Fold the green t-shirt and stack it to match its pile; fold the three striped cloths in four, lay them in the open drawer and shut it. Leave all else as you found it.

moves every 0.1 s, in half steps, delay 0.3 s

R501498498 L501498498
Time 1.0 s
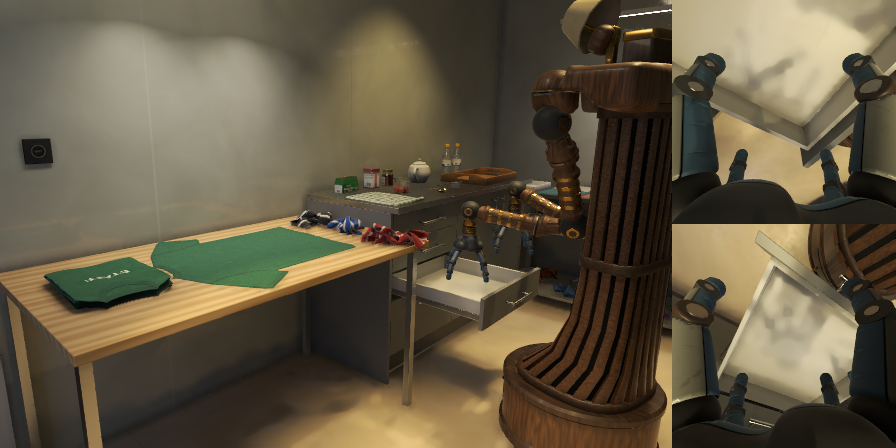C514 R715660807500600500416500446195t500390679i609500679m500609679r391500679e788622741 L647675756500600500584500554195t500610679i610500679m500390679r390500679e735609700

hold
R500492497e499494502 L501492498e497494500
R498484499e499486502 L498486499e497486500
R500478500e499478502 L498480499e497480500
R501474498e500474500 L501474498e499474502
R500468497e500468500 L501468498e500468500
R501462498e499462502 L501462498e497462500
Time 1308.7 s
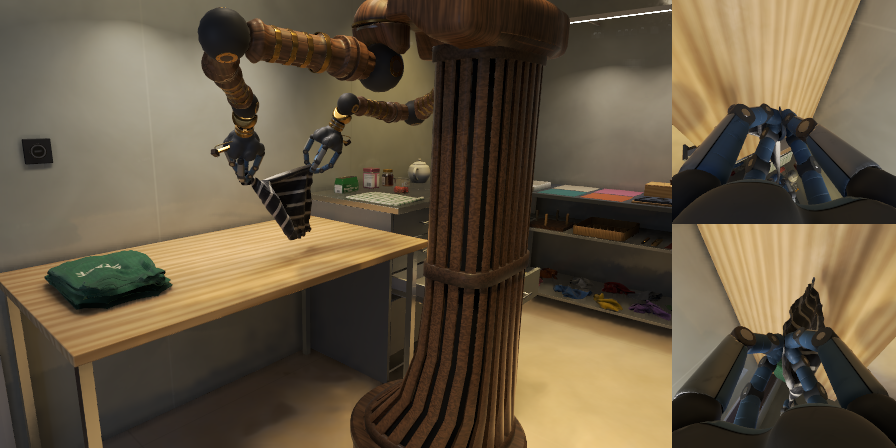C514 R477554712451587512498513401001t500490674i511501674m502510674r490499673e587501775 L421554653484583554401485494000t500506682i513497675m505488684r491497681e442462517

hold
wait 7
B498501500
B491503500
B481506500
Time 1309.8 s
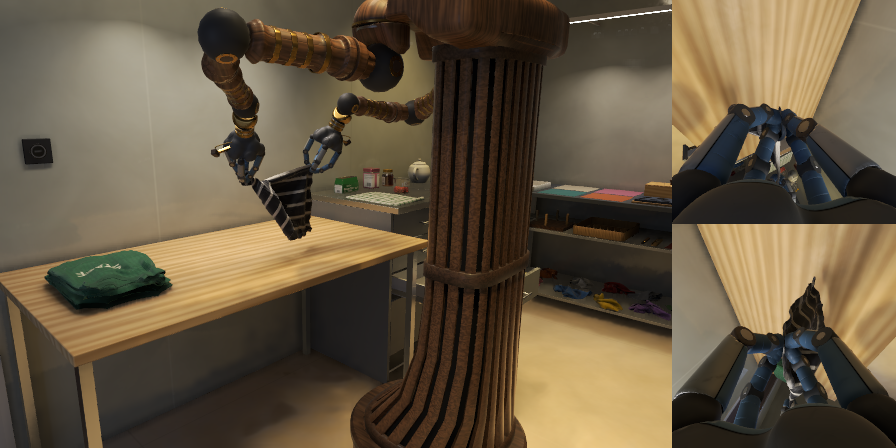C514 R477554712451587512498513401001t500490674i511501674m502510674r490499673e587501775 L421554653484583554401485494000t500506682i513497675m505488684r491497681e442462517

L506494495500500500500 B471509500
B462512500
B454515499
B447518499
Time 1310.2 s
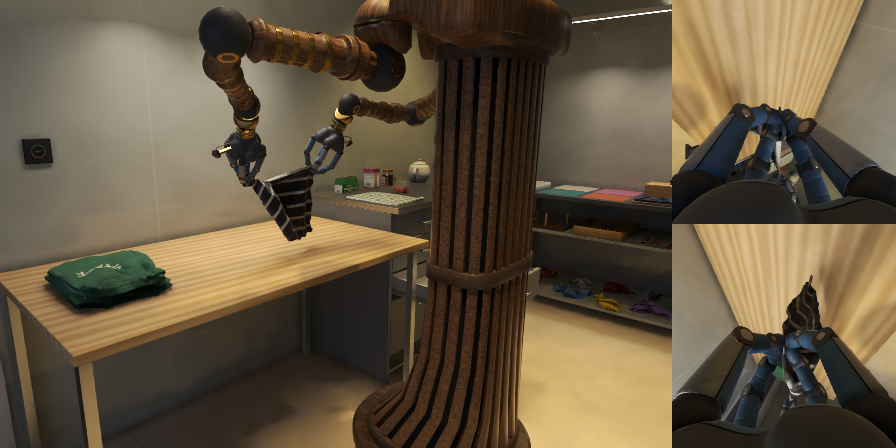C514 R480555707452587512498512401001t500490674i511501674m502510674r490499673e588501771 L423555649485583554401485495000t500506682i513497675m505488684r491497681e444462513

B443519499
B440520500
B439520500
B439520500
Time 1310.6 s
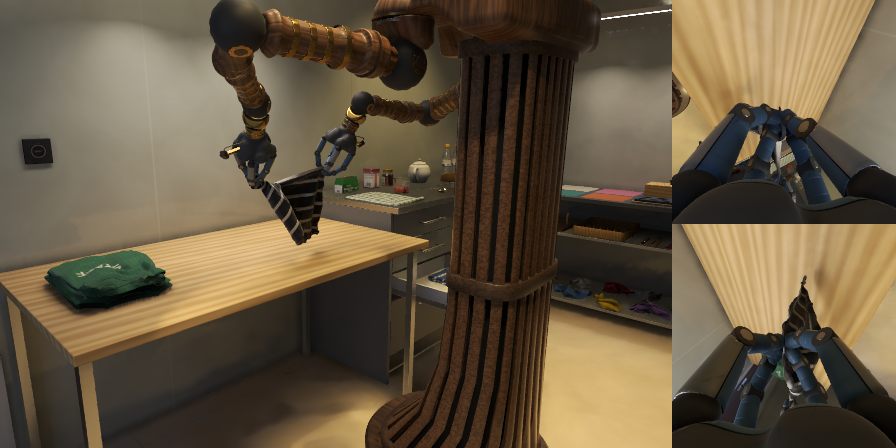C514 R490554690451587512498513401001t500490674i511501674m502510674r490499673e598500753 L433554631485583554401485495000t500506682i513497675m505488684r491497681e453462494

B441519499
B445518499
B451516500
B458513500
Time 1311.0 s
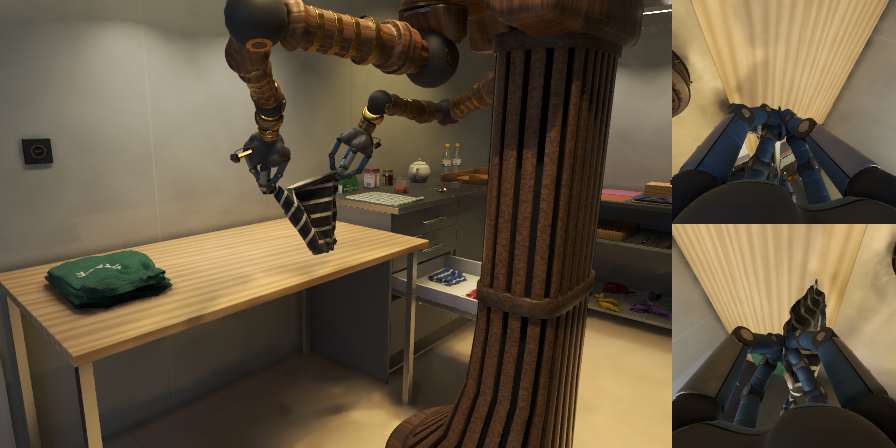C514 R504554661451587513498513401001t500490674i511501674m502510674r490499673e612501727 L448554603485583554401485495000t500506682i513497675m505488684r491497681e466462470

B467511500
B476508500
B486505500
hold
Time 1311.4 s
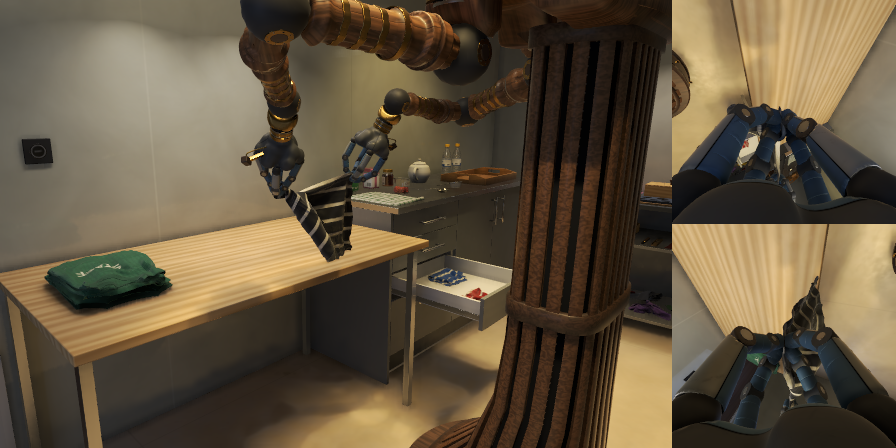C514 R515554642451586513497513401001t500490674i511501674m502510674r490499673e623501707 L458554583485583554401485495000t500506682i513497675m505488684r491497681e477462449

hold
hold
hold
hold
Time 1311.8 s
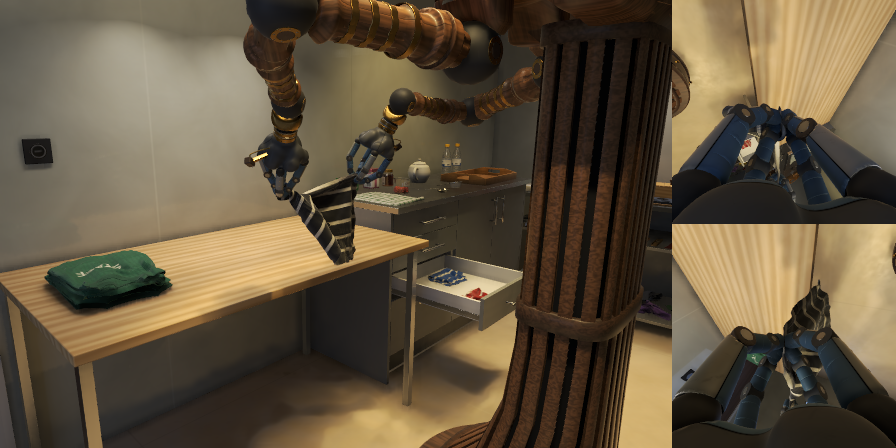C514 R517554637451586513497513401001t500490674i511501674m502510674r490499673e627501700 L461554579485583554401485495000t500506682i513497675m505488684r491497681e480462443

hold
hold
hold
hold
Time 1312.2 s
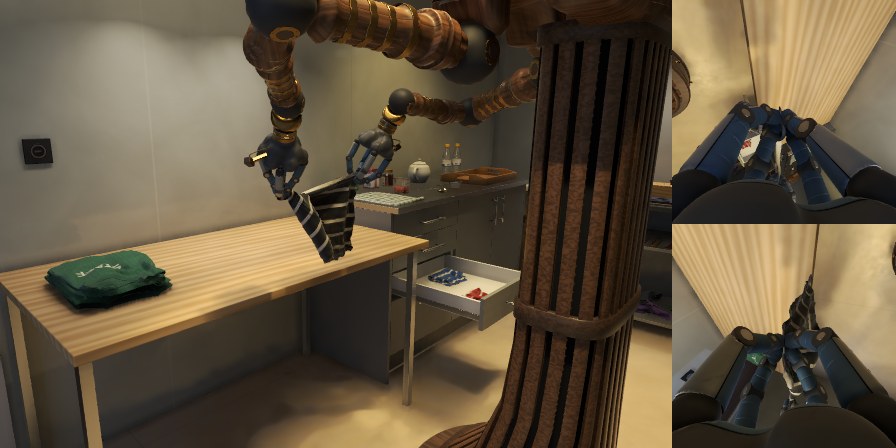C514 R517554637451587513497513401001t500490674i511501674m502510674r490499673e627501700 L461554579485583554401485495000t500506682i513497675m505488684r491497681e480462443

hold
hold
hold
R514516505500500497500 L512516504494500498500
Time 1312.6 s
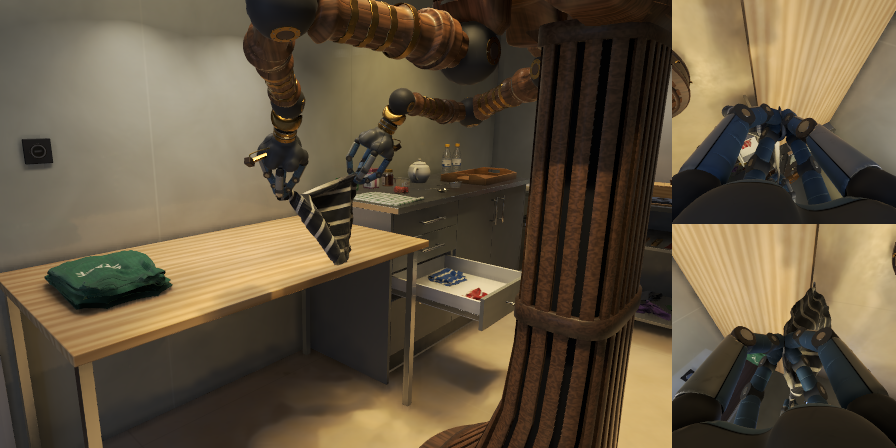C514 R517554637452587513497513401001t500490674i511501674m502510674r490499673e627501700 L461554579485583554401485495000t500506682i513497675m505488684r491497681e480462443

R522536513499500494500 L521536512490500497500
R524546517500500493500 L523544519487498498500
R526544519499500492500 L523542516485498497500
R526542516497498493500 L524542515485500497500e467512553
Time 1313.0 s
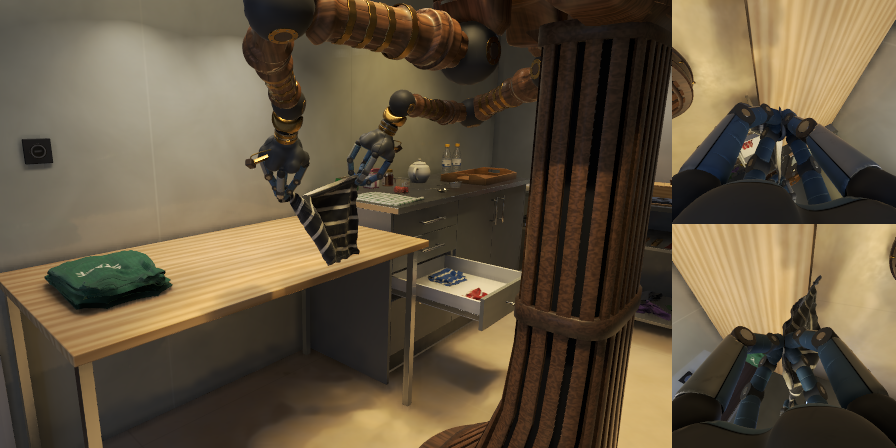C514 R519557638453587512497513401001t500490674i511501674m502510674r490499673e627501700 L462557580486584552401486496000t500506682i513497675m505488684r491497681e479462444

R524544515499498492500 L522542513487500498500e470516557
R524550515496500488500 L522548511483498496500e469520561
R522554513494500484500 L522556511482498494500e467520570
R522558513494500481500 L520558514480500493500e468520573
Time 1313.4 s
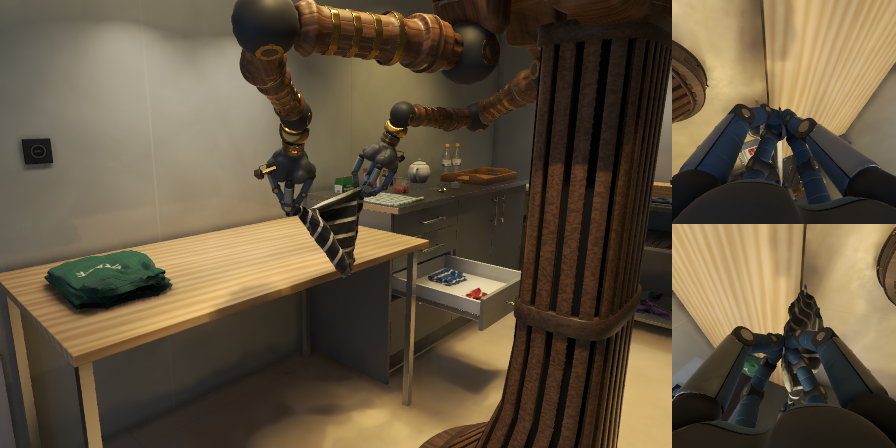C514 R524568642458590511499512401001t500490674i511501674m502510674r490499673e633505700 L466567583488590543401488496000t500506682i513497675m505488683r491497681e472467454

R517558517496500482500 L515556513480500493500e470518574
R501552523496500485500 L499550522483500496500
R480544528495500489500 L480544528490500497500
R471540531496500492500 L472542529491500496500
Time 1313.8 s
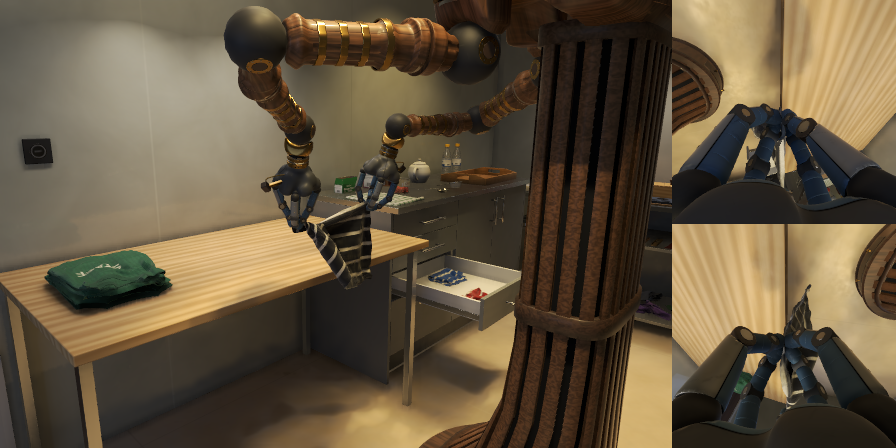C514 R528581645470595508500508400001t500489674i511500674m502510674r490499673e635507700 L470581585492595530400492497000t500506682i513497675m505488683r491497681e466472467

R471540531496500492500 L471542531491500496500
R471542531496500492500 L470540532492500497500
R470542532496498492500 L470540532492500497500
R470540532496498492500e463504486 L470540532491500496500
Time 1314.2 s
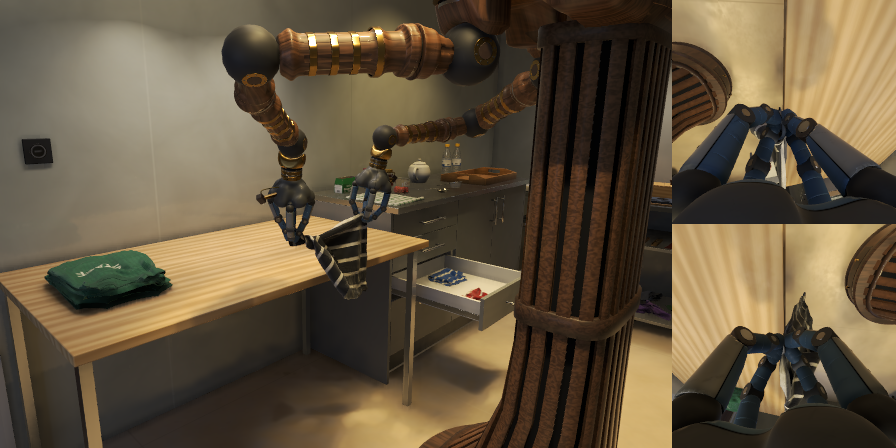C514 R524591651478598504501505400001t500489674i511500674m502510674r490499673e631510698 L466591591495598521400496498000t500506682i513497675m505488683r491497681e462477481

R468542534494500491500e462506485 L468540534492502494500
R468542534493500493500e459512481 L468540534492502494500
R468542534493500493500 L468542534490500493500
R468540534494500491500 L468540534490500493500
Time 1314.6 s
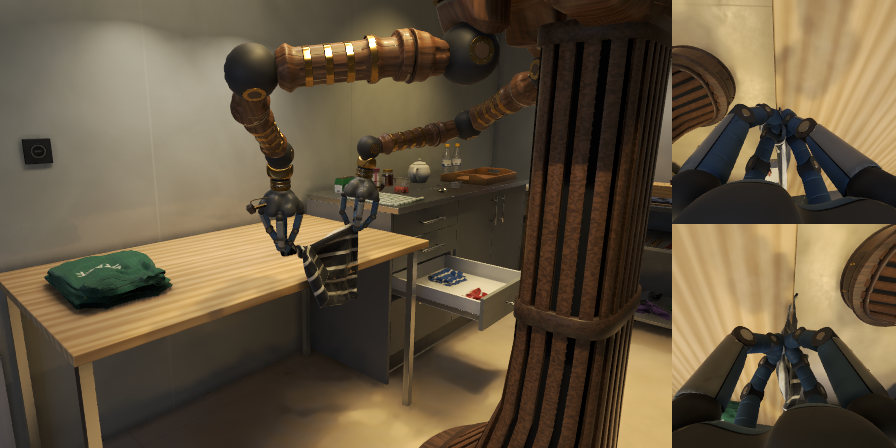C514 R516601658486599500502501400001t500489674i511500674m502510674r490498673e624512695 L458601599500599515400500499000t500506682i513497675m505488683r491497681e459482494

R468540534493500493500 L468540534492500494500
R471534531496500495500 L471532531492500497500
R476528527498500496500 L476526527494500498500
R477522525497500498500 L477522525497500498500
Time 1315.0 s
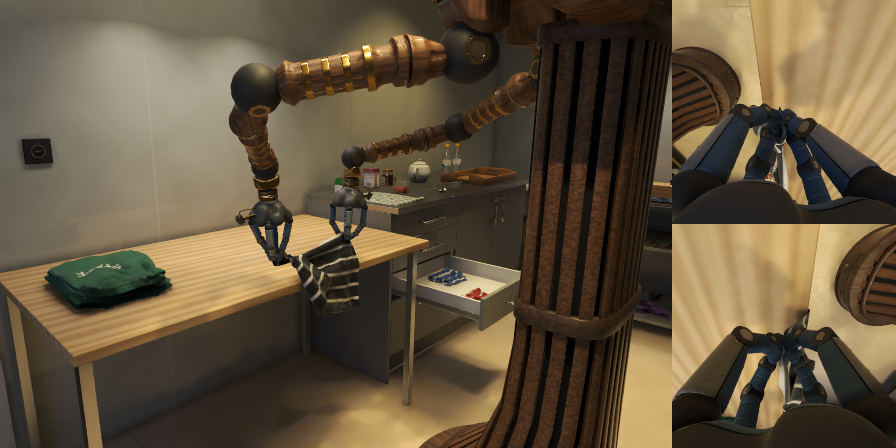C514 R509611666493600494502494400001t500489675i511500674m502509674r490498674e614515691 L451611606506600507400506499000t500506682i513497675m505488683r491497681e459490508

R477520525497500498500 L477522525497500498500
R477522525497500498500 L475522524497500498500
R477522525497500498500 L478522524497500498500
R488514514 L487512515
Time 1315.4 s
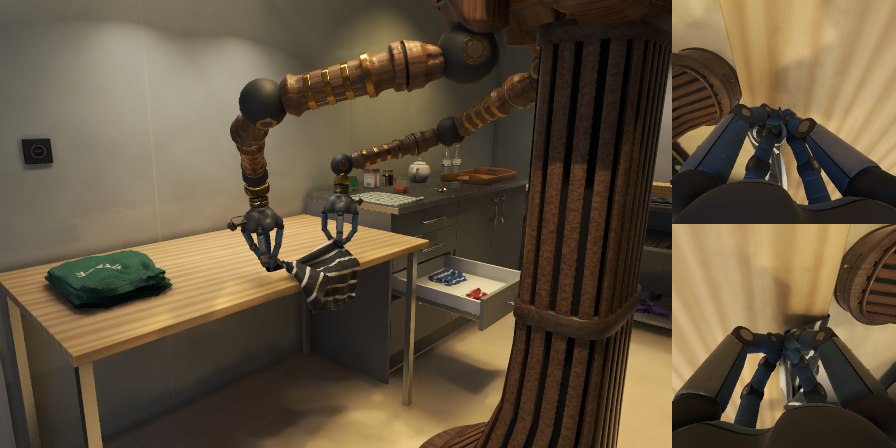C514 R502618672497600491501491400001t500489675i511500674m502509674r490498674e606517686 L444618612510599503400510499000t500506682i513497675m505488683r491497681e461497519

R499502504
hold
hold
L503498500
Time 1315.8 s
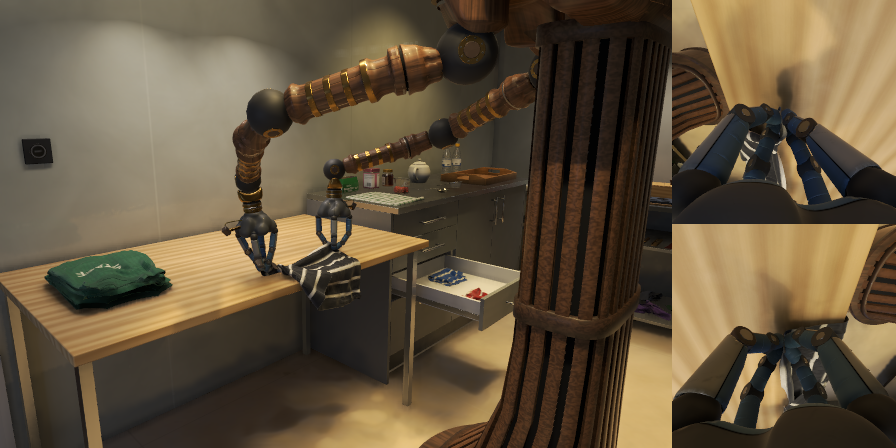C514 R498622676499599488501488401001t500489675i511500674m502509674r490498674e599519681 L440622616512599501401512499000t500506682i513497675m505488683r491497681e464502528

hold
L502500501
R500498500
R502498501
